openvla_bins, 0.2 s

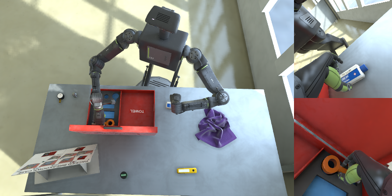R -303 180 1453, 2 45 89, 1 89 -45, 7, tips 15 31 124, 15 62 125, 7 45 63, -10 43 56, -22 42 51. L 211 36 1491, -1 37 93, -15 92 -37, 50, tips 15 -2 124, 15 -91 126, 6 -44 74, -10 -41 66, -22 -39 59. Base. Camera 2278, 2 -40 -92

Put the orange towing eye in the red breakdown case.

128 128 128 129 129 127 0 128 128 128 128 128 128 128 128 128 128 128 128 128 128 128 128 128 128 128 128 128 134 128 128 128 128 128 128 128 128 128 128 128 128 128 128 128 128 128 128
